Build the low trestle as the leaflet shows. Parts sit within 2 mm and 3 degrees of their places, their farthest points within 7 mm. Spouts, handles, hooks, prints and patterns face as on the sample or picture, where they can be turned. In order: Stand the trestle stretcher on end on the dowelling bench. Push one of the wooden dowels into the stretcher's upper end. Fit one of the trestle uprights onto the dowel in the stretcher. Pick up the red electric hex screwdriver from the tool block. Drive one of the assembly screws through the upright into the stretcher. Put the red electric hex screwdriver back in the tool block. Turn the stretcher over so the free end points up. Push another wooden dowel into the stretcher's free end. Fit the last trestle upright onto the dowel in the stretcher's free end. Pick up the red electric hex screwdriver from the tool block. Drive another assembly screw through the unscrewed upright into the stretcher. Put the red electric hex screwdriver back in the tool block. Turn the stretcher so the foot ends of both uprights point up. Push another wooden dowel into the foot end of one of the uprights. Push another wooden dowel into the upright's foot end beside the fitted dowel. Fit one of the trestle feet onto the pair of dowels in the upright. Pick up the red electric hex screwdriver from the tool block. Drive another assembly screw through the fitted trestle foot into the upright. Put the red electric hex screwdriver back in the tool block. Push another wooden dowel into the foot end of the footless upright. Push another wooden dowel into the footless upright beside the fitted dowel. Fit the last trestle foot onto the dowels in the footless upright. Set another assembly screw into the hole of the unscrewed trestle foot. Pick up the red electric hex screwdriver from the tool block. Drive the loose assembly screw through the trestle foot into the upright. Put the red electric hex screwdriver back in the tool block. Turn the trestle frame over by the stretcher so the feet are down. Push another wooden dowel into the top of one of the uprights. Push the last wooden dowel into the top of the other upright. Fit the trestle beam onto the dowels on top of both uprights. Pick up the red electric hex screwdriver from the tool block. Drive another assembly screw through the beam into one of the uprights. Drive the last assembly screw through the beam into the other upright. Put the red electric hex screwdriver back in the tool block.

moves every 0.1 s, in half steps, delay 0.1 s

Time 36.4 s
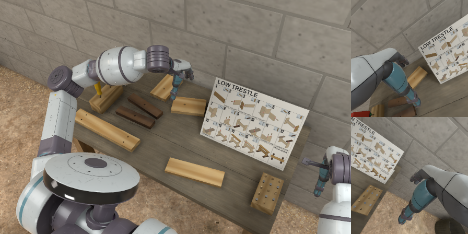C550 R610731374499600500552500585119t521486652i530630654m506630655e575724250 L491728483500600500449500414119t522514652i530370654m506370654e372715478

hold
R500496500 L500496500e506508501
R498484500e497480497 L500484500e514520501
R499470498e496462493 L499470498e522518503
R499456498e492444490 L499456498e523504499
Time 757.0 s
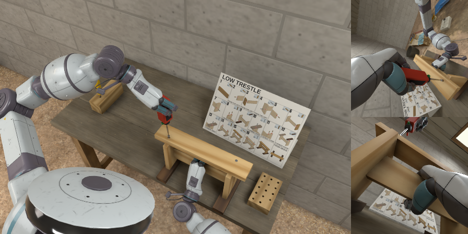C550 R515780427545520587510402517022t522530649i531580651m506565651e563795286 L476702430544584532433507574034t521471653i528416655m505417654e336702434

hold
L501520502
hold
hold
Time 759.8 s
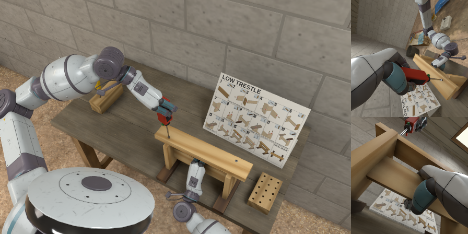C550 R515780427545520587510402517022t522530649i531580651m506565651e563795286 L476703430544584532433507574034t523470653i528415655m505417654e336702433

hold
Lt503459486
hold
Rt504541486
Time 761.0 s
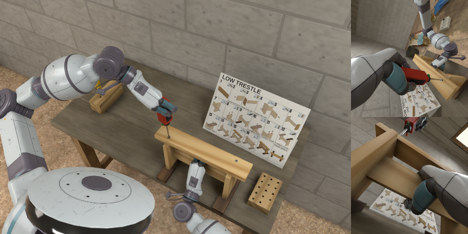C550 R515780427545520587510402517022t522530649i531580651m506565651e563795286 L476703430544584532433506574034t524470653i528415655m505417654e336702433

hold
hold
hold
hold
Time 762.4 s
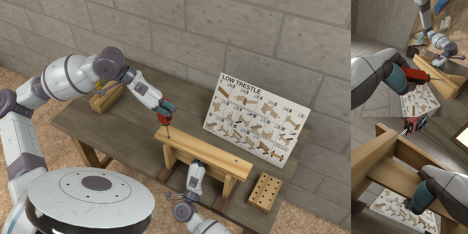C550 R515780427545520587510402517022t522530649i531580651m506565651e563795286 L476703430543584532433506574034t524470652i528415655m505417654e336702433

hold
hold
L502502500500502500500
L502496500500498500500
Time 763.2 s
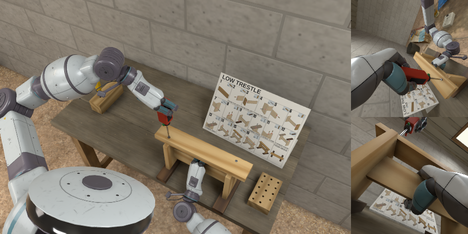C550 R515780427545520587510402517022t522530649i531580651m506565651e563795286 L476703431539584536426506567034t526470652i528414655m505417655e336701433

L501496496499488498500
L501496496499492498500
hold
hold
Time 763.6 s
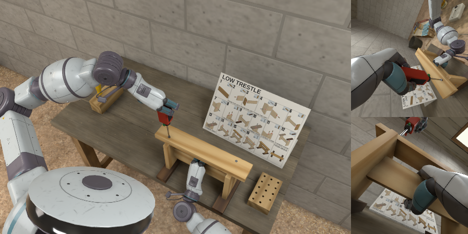C550 R515780427545520587510402517022t522530649i531580651m506566652e563795286 L477703430536584540419506559034t525470652i529414655m505417655e335700433

hold
L499496498500498500500t497464488i501528490m501514495
L499496498500492500500t497467490i501526491m501513495e497488497
L500496498499490498500t496469491i500525492m501512496
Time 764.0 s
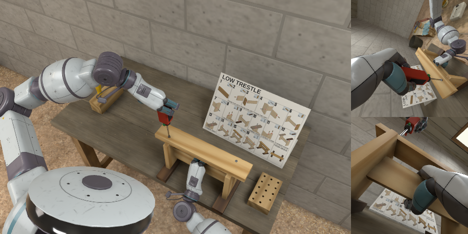C550 R515780427545520587510402517022t522530649i531580651m506566652e563795286 L477703430535584541418506557034t524470653i530415655m505417655e335699433

L499496498500490498500t497470491i499523493m501511496
L499492498500492500500t497470491i499521493m501510496
L499488498500496500500
L500488498t500471492i499519494
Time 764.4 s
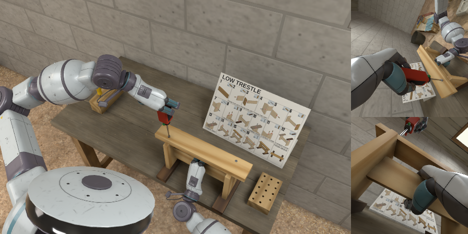C550 R515780427546520587510402517022t522530649i531580651m506566652e563795286 L477702430533584543414507551035t519472653i530417654m505417654e335698433

L500488498t504471492
hold
hold
Rm501491496 Lt505471493i500518495m501510497
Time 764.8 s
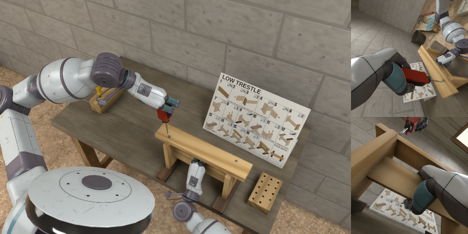C550 R515780427545520587510402517022t522530649i531580651m506566652e563795286 L477700430533584544414507551035t519472653i530417654m505417654e335697433

hold
hold
L498498500500502500500
L498496500498504500500t505471492i498518495
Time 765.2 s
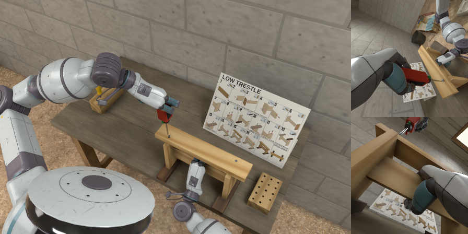C550 R515780427545520587510402517022t522530649i531580651m507565651e563795286 L477700430533584543414507551035t520472653i531417655m506417654e335698433

L500496502498506500500
L500498502498506500500
L500498500498506500500
L500498500498506501500
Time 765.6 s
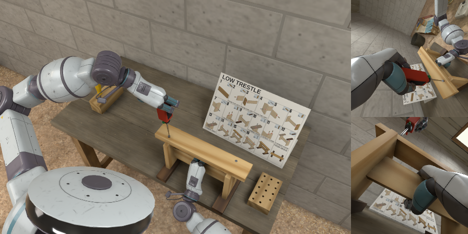C550 R515780427545520587510402517022t522530649i531580651m507565651e563795286 L477700431535584541417508555035t522472653i530417655m506417654e335698433

L500498500498508501500
L500498502498508500500t505471492m500509497
L498498501498506500500
L498498500498506500500
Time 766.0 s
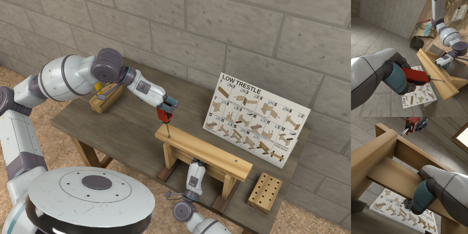C550 R515780427546520587510402517022t522530649i531580651m507565651e563795286 L477700431537585537420509559035t523472653i530416655m505418654e335699433

L500498500498506500500
L500500500498506500500
L500502500
L500504500500502500500
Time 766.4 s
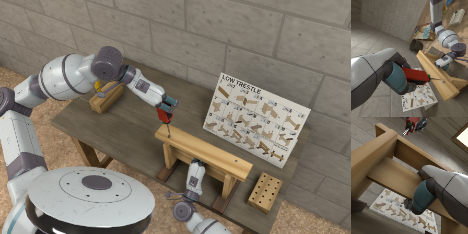C550 R515780427546520587510402517022t522530649i531580651m507565651e563795286 L477700431539585535423510562035t524472653i529416655m505418654e336700433

hold
L498500500
hold
hold
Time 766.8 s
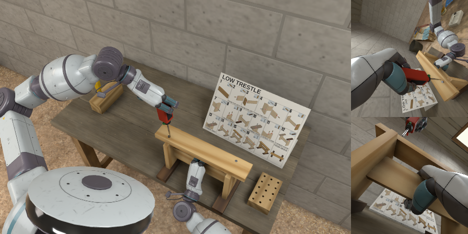C550 R515780427545520587510402517022t522530649i531580651m507565651e563795286 L477701431539585534423510563035t524472653i529416655m505418654e335701433

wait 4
L500498500501500502500
hold
hold
hold
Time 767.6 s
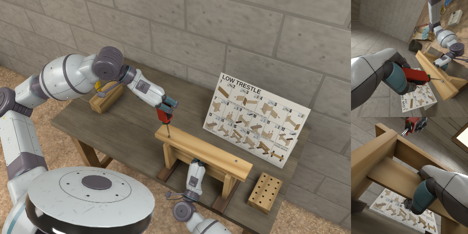C550 R515780427546520587510402517022t522530649i531580651m507565651e563795286 L477701431538586535423509563035t524472653i529416655m505418654e336700433

Ri499485496m500493497 L498498500502500500500
hold
L500498500
L500498500501500502500
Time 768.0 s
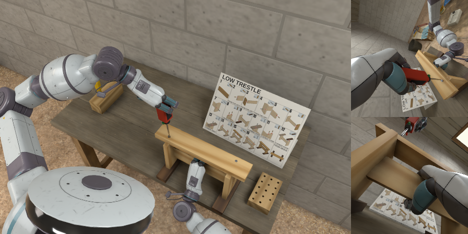C550 R515780427546520587510402517021t522530649i530579650m507565651e563795286 L476701431538585536423508563035t524472653i529416655m505418654e336700433

hold
hold
hold
L498498500
hold
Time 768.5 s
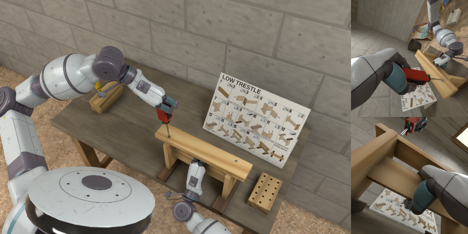C550 R515780427546520587510402517021t522530649i530579650m507565651e563795286 L476701431537585536423507563035t524472653i529416655m505418654e336700434

hold
hold
hold
L500498500502500500500
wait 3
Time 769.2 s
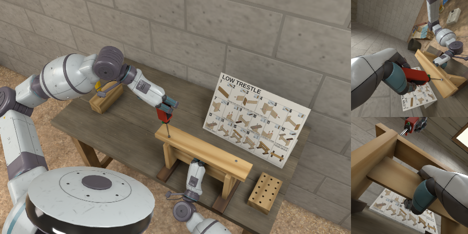C550 R515780427546520587510402517021t522530649i530579650m507565651e563795286 L476701432537585537423506563035t524472653i529416655m505418654e336700434

L498500500
L498502500
L498502500
L500502500
L500502500
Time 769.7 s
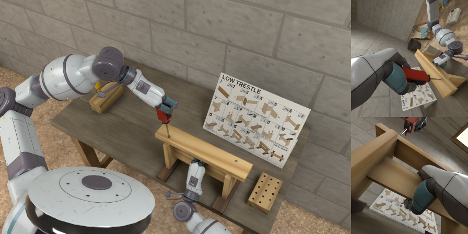C550 R515780427546520587510402517021t522530649i530579650m507565651e563795286 L476702432537585537423506563035t524472653i529416655m505418654e336700433

L500504498t504470491m501507497
hold
hold
L500504500
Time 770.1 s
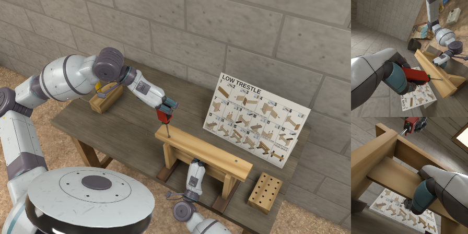C550 R515780427546520587510402517021t522530649i530579650m507565651e563795286 L476702432537585537423506563035t524472653i529416655m505418654e336700433

hold
hold
hold
hold
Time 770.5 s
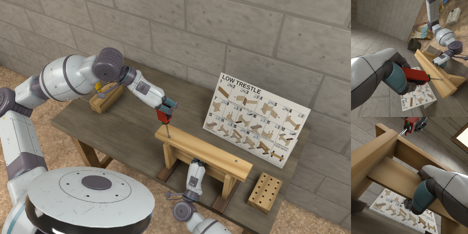C550 R515780427546520587510402517021t522530649i530579650m507565651e563795286 L476702431537585537423506563035t524472653i529416655m505418654e336700433

hold
hold
hold
hold
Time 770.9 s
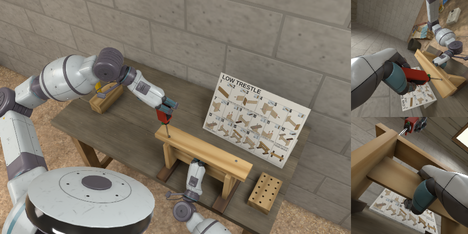C550 R515780427546520587510402517021t522530649i530579650m507565651e563795286 L476702431537585537423506563035t524472653i529416655m505418654e336700433

hold
hold
hold
hold
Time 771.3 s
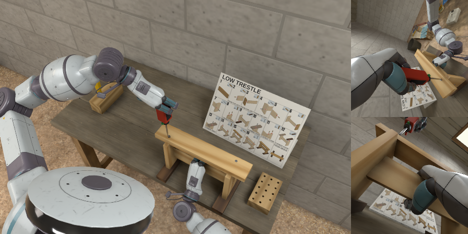C550 R515780427545520587510402517021t522530649i530579650m507565651e563795286 L476702431537585537423506563035t524472653i529416655m505418654e336700433

hold
hold
hold
hold
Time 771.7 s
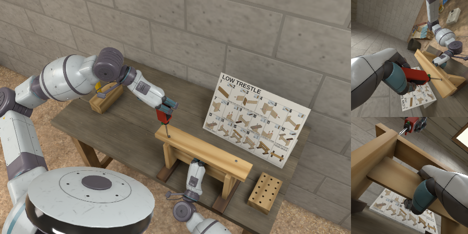C550 R515780427545520587510402517021t522530649i530579650m507565651e563795286 L476702432537585537423506563035t524472653i529416655m505417654e336700433

hold
hold
hold
hold
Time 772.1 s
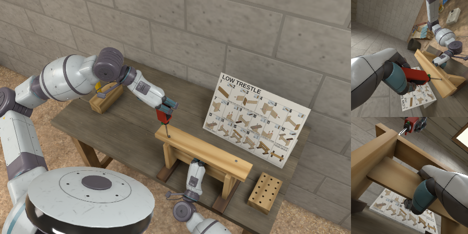C550 R515780427545520587510402517021t522530649i530579650m507565651e563795286 L476702432537585537423506563035t524472653i529416655m505417654e336700433

hold
hold
Rt504541486i499487497m500493498
hold
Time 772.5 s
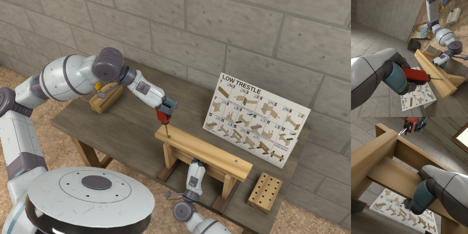C550 R515780427545520587510402517022t522530649i530579650m507565651e563795286 L476702432537585537423506563035t524472653i529416655m505417654e336700433

hold
hold
hold
hold
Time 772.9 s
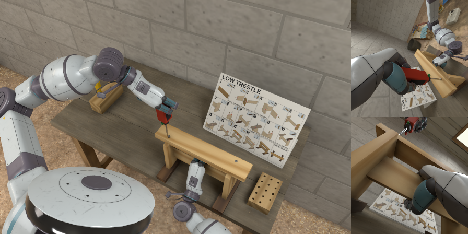C550 R515780427545520587510402518022t522530649i529579650m506566652e563795286 L476702432537585537423506563035t524472653i529416655m505417654e336700433

hold
hold
hold
hold
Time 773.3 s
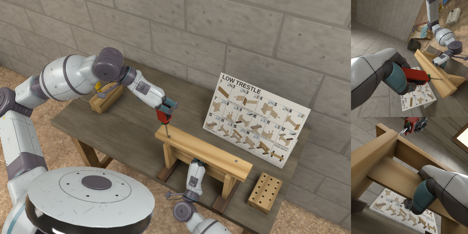C550 R515780427545520587510402518022t522530649i529579650m506566652e563795286 L476702432537585537423506563035t524472653i529416655m505417654e336700433

hold
hold
hold
hold
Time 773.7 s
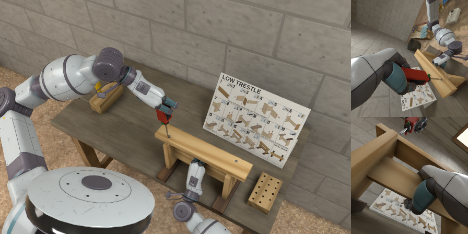C550 R515780427546520587510402518022t522530649i529579650m506566652e563795286 L476702432537585537423506563035t524472653i529416655m505417654e336700433

hold
hold
hold
hold
